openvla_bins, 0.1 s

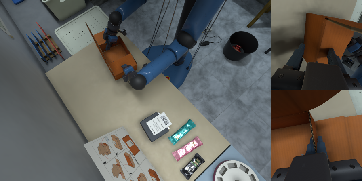R -197 -298 997, -37 51 78, -48 -82 31, 7. L -55 -113 859, -30 -33 90, -38 -82 -43, 62. Base. Camera 1617, -5 -33 -94

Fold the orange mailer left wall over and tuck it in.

128 128 128 128 128 128 0 124 121 131 120 132 127 169 128 128 128
